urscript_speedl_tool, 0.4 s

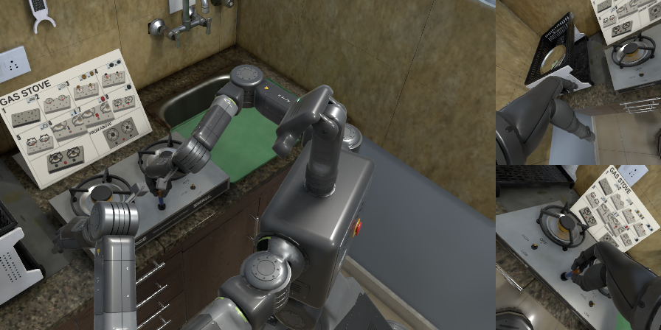R -180 1080 906, 0 100 0, -85 0 52, 5, tips 15 37 124, 23 55 125, 6 58 125, -10 43 56, -22 42 51. L -281 929 606, 0 100 0, 89 0 -45, 96, tips 15 12 123, 21 -106 124, 4 -106 125, -13 -107 122, -28 -104 102. Base. Camera 2039, 4 72 69, 100 -6 0

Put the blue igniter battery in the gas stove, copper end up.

speedl(in_tool([0.004, -0.007, 0.013, -0.10, -0.06, 0.00]), a=5) # right
rq_move(255) # right
set_thumb([0.000, 0.000, 0.000]) # right
set_index([0.000, 0.000, 0.000]) # right
set_middle([0.000, 0.000, 0.000]) # right
set_ring([0.000, 0.000, 0.000]) # right
set_little([0.000, 0.000, 0.000]) # right
speedl(in_tool([0.000, 0.000, 0.000, 0.00, 0.00, 0.00]), a=5) # left
rq_move(0) # left
set_thumb([0.000, 0.000, 0.000]) # left
set_index([0.000, 0.000, 0.000]) # left
set_middle([0.000, 0.000, 0.000]) # left
set_ring([0.000, 0.000, 0.000]) # left
set_little([0.000, 0.000, 0.000]) # left
set_base([0.000, 0.000, 0.000])
